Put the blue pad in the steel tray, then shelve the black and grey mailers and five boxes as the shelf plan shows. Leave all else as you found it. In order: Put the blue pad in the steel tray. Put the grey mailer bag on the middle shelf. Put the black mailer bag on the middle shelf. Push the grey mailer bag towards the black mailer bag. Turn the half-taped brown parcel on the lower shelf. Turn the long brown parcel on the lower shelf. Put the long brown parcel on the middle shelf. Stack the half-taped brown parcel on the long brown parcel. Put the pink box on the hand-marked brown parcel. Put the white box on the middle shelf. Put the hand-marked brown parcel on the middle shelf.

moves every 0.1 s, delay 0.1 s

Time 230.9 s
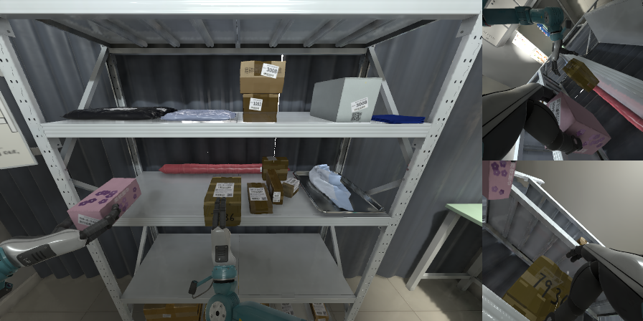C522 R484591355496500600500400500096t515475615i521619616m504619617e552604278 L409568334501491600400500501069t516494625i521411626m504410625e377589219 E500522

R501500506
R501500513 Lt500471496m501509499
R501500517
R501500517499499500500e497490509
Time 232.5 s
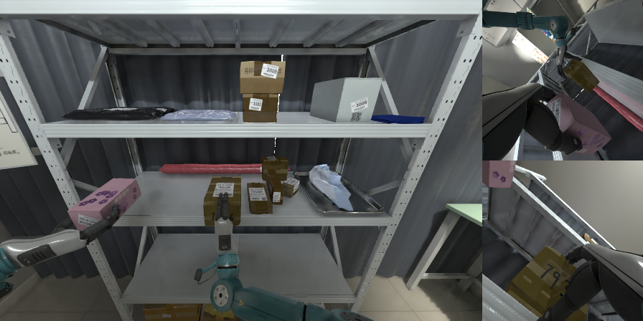C522 R485592364495501600500400501096t515481620i521609623m504609624e550599283 L409568334501491600400500501069t516494625i522411626m505410625e377589219 E500522

Ri500489502m500489501
Ri500491501m500489501
Rt500497498i500490500m500488500
Rt500504502i500497501m500499500
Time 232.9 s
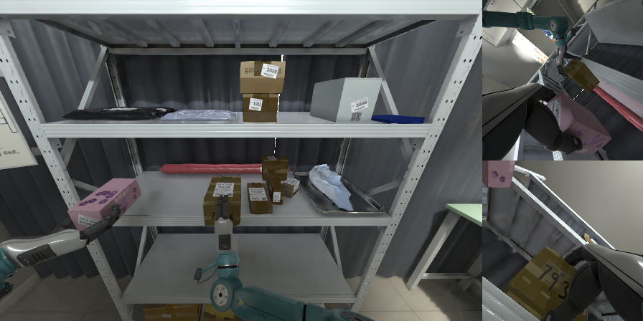C522 R485592364495500600500400500096t515476616i521596625m504596626e550599283 L409568334501491600400500501069t516494625i522411626m505410625e377589219 E500522

Rt500516506i500490501m500497500
Rt501527509i500482501m500494500
Rt501528508i500478501m500490500
Rm500489500
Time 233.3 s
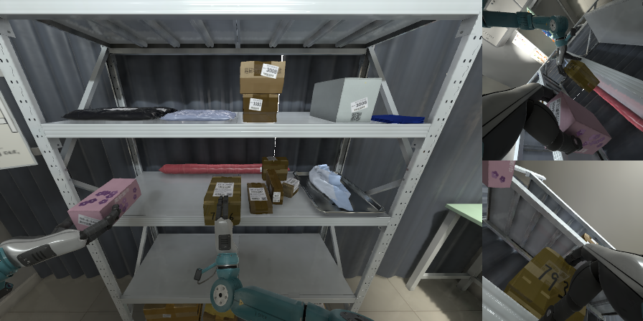C522 R485592364495501600500400501096t515480620i521594626m504595626e550599283 L409568334501491600400500501069t516494625i522411626m505410625e377589219 E500522

Rt501526505i499470498m500481498
Rt500528504
Ri499468498
R500499500t499527503i499470498
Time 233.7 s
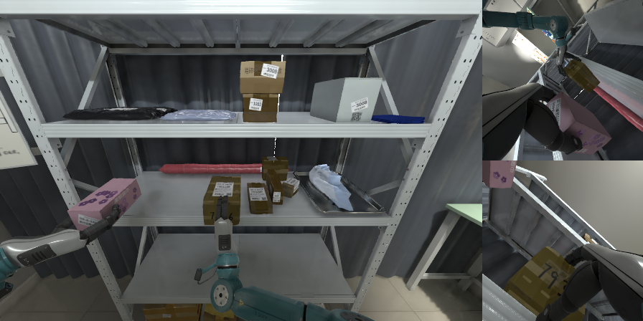C522 R485592364495501600499400501096t516485622i522595625m504596626e550599283 L409568334501491600400500501069t516494625i522411626m505410625e377589219 E500522

hold
hold
R500493497504500500500
R501487493507500500500e502495505
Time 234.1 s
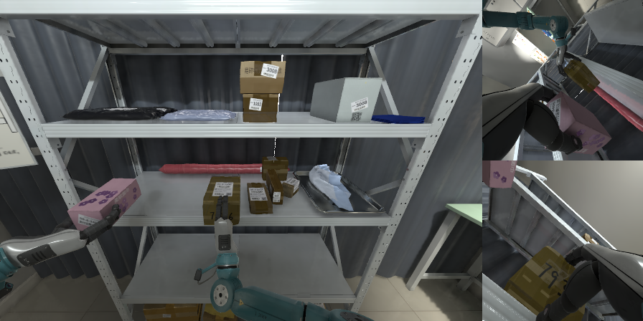C522 R485592364495501600499400501095t517486622i521596625m504596626e550599283 L409568334501491600400500501069t516494625i522411626m505410625e377589218 E500522

R502484483509498501500t497525503i499468498
R504483472510496501500
R510480462513495500500
R517473457515495501500t496524503i499469499m501480498
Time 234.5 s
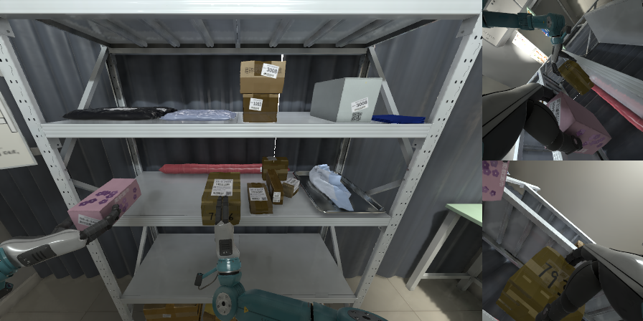C522 R486586355491490599500400490095t517486622i521596625m504596626e555599283 L409568334501491600400500501069t516494625i522411626m505410625e377589218 E500522

R525469456516497501500
R531465458516499501500
R535463462515500501500t495523503e541491500
R537462465514500501500e541488500
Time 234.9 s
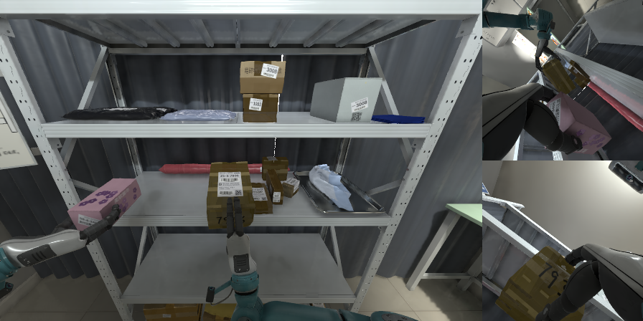C522 R496573338487472595501404472095t517485622i521596625m504596626e570600282 L409568334501491600400500501069t516494625i522411626m505410625e377589218 E500522

R539460468514501501500t494523503i500468498e540486499
R540459471514502501500e539484497 Lt502470497m499509499
R540458473513503501500t495522503i499467498e538482496
R540457476513503501500e538479494
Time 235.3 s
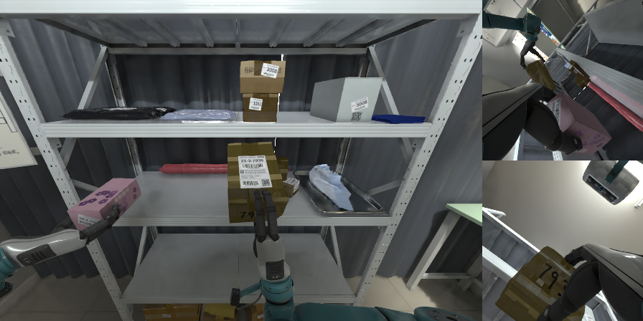C522 R512556324489457589501410457096t515485622i522595625m505596626e588594281 L409568334501491600400500501069t516494625i522411626m505410625e377589218 E500522

R541455480512503501500e537476493
R541453485510503501500e537473491
R541452492507503500500t498522503i499467498e536470490
R540450498505503500500e534468489
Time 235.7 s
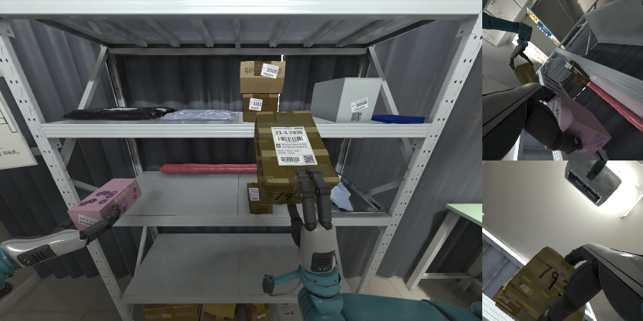C522 R529538317492446584500416446096t514485622i522595625m505596626e603585277 L409568334501491600400500501069t516494625i521411626m504410625e377589219 E500522

R537449507501503501500e530467489
R534449516497502501500e525466489
R529452528492501501500e519467493
R524456537488500502500e512471498
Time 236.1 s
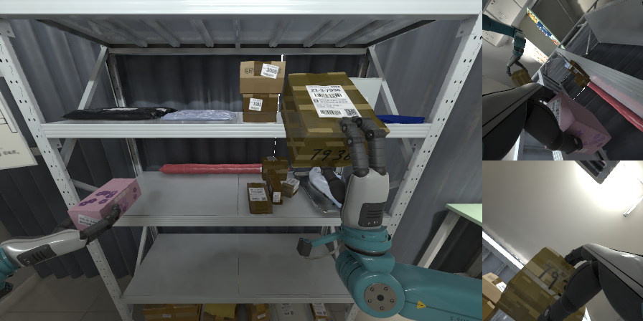C522 R544517321495449586498414449095t514485622i522595625m505596626e616571272 L409568334501491600400500501069t516494625i521411626m504410625e377589219 E500522

R516462547485500502500t499522503i498466498e504476505
R510469554484499501500e496478511
R506477558484498501500e492481515
R504483558484498501500t499522503i499468498m500480499e490483516
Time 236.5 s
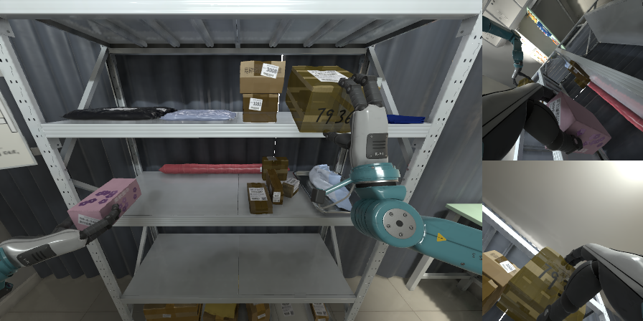C522 R551504341495470595500405470095t515485622i521595625m504595626e619560273 L409568334501491600400500501069t516494625i521411626m504410625e377589218 E500522

R502488551485498500500e489485515
R501492541488499499500e490487512
R501498529491499499500i499467498e493492508
R501503518494500499500e497496504
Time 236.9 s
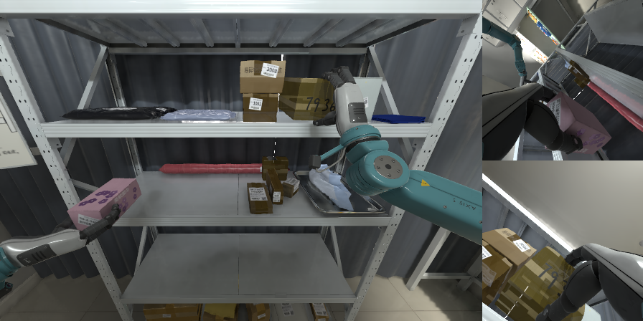C522 R552501361492491599500400491095t517485622i521595625m504595626e615553279 L409568334501491600400500501069t516494625i521411626m504410625e377589218 E500522

R500508510495500500500e500500501
R500508505497500500500e500501500 Lt500471497
R499505502
hold
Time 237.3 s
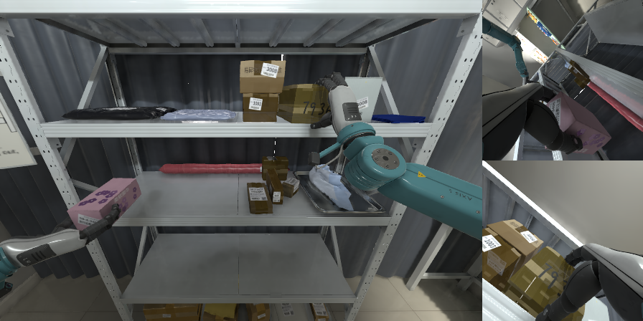C522 R552504365492500600500400500095t517485622i521595625m504595626e615551279 L409568334501491600400500501069t516494625i521411626m504410625e376589218 E500522

R500499499
Rt496523503m501482498
hold
R500500499t498511503i500483501m500491500
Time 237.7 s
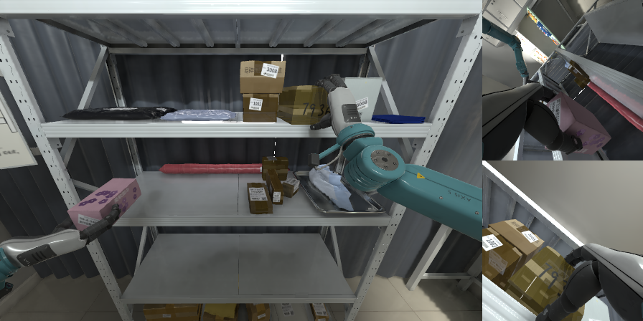C522 R552504365492499600500400499095t517485622i521595625m504595626e615552279 L409568334501491600400500501069t516494625i521411626m504410625e377589218 E500522

Rt501500500i499500500m499500500
Rt501499499i500501500m500501500
Rt501500499i499502500m500501500
Rt500499499i500502500m500502500
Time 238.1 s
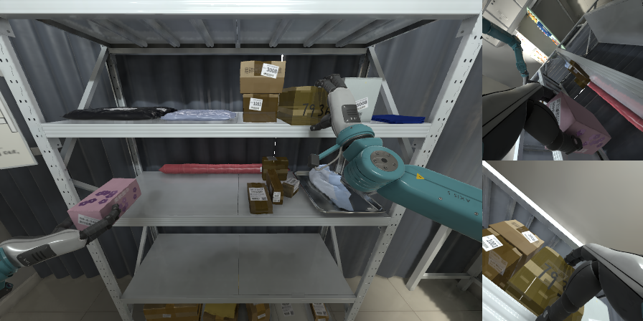C522 R552504365492499600500400499096t517482621i521596625m504596626e615552280 L409568334501491600400500501069t516494625i521411626m504410625e377589219 E500522

Rt501498499i500503500m500503500
Rt499494496i500511498m500513497
Rt498488492i500519492m500518493
Rt496486490i500517492m500516493
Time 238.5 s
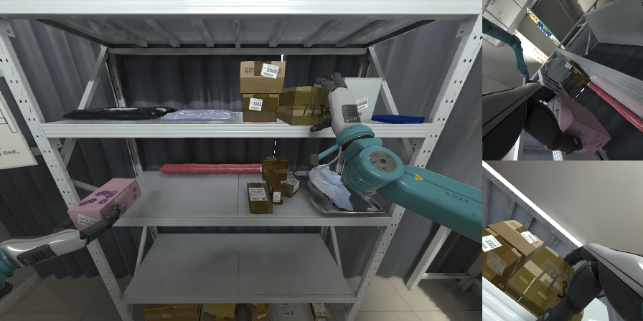C522 R552504365492498600500400498096t517477617i521605624m504604625e615552280 L409568334501491600400500501069t516494625i521411626m504410625e377589219 E500522

Rt498492494m500511494
R500500496499502500500t500500499
R499500488499505500500t501505503
R498495484499506500500t501506504
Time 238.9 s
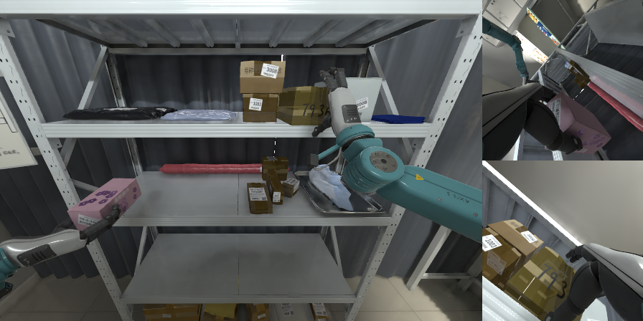C522 R552504364494499600500400499096t515468611i521618617m504618618e614552280 L409568334501491600400500501069t516494625i521411626m504410625e377589218 E500522

R497488485499505500500t500506504
R497480491499503500500
R498476498
R499479507e495486505
